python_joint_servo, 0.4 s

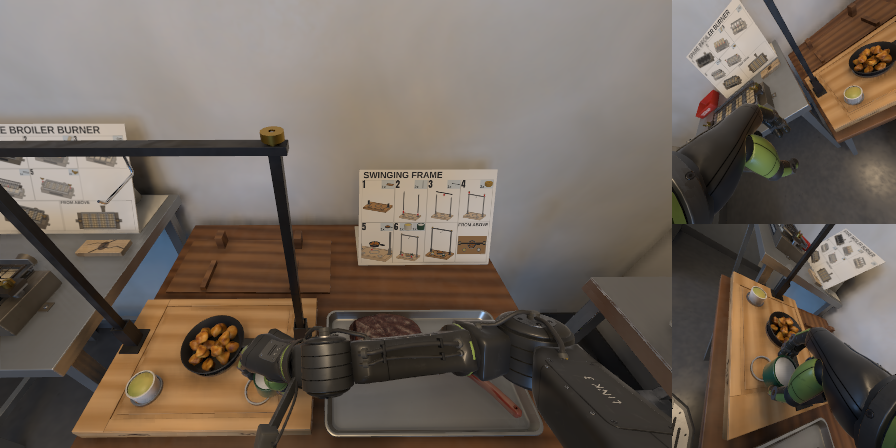R joints 55 15 -90 116 26 -63 45, 316 132 876, 6 10 -99, 49 86 12, 47, tips 15 14 124, 24 74 125, 6 77 126, -10 43 57, -22 42 52. L joints 90 138 -89 114 104 -57 -23, 179 580 1024, -1 -1 -100, -100 -9 2, 42, tips 15 -18 124, 24 -75 125, 7 -76 125, -10 -40 66, -22 -39 60. Torso joints 458. Base. Head 0 41. Camera 105 3 1436, 76 0 -65, 0 -100 0
right.servo_j([0.961, 0.254, -1.573, 2.016, 0.454, -1.092, 0.781])
right.gripper.move(0.047)
right.move_thumb(0.015, 0.014, 0.124)
right.move_index(0.024, 0.074, 0.125)
right.move_middle(0.006, 0.077, 0.126)
right.move_ring(-0.010, 0.043, 0.057)
right.move_little(-0.022, 0.042, 0.052)
left.servo_j([1.569, 2.407, -1.550, 1.983, 1.820, -1.000, -0.398])
left.gripper.move(0.042)
left.move_thumb(0.015, -0.018, 0.124)
left.move_index(0.024, -0.075, 0.125)
left.move_middle(0.007, -0.076, 0.125)
left.move_ring(-0.010, -0.040, 0.066)
left.move_little(-0.022, -0.039, 0.060)
torso.move(0.458)
base.move(0.000, 0.000, 0.000)
head.move(-0.001, 0.708)

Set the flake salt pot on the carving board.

right.servo_j([0.886, 0.166, -1.608, 1.805, 0.387, -0.962, 0.749])
right.gripper.move(0.032)
right.move_thumb(0.015, 0.024, 0.123)
right.move_index(0.024, 0.071, 0.125)
right.move_middle(0.007, 0.073, 0.124)
right.move_ring(-0.010, 0.042, 0.058)
right.move_little(-0.021, 0.041, 0.052)
left.servo_j([1.569, 2.408, -1.549, 1.986, 1.820, -1.000, -0.396])
left.move_middle(0.006, -0.076, 0.125)
left.move_little(-0.021, -0.039, 0.059)
